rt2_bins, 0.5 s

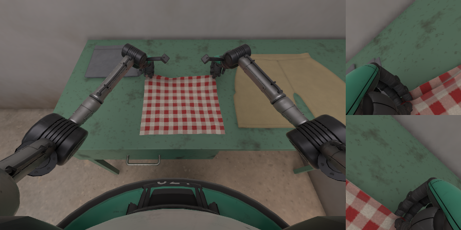R 629 -196 849, 1 0 -100, 100 6 1, 0, tips 15 42 123, 21 54 125, 4 53 124, -12 49 122, -28 51 109. L 628 107 850, 0 -1 -100, -100 5 0, 0, tips 16 -43 123, 22 -57 125, 4 -54 124, -13 -51 122, -27 -53 109. Base. Head 0 56. Camera 91 0 1371, 52 0 -86, 0 -100 0

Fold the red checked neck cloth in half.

0 117 128 144 128 128 128 255 128 128 128 128 128 128 128 128 128 128 128 128 128 128 128 117 128 143 128 128 128 255 128 128 128 128 128 128 128 128 128 128 128 128 128 128 128 128 128 128 128 128
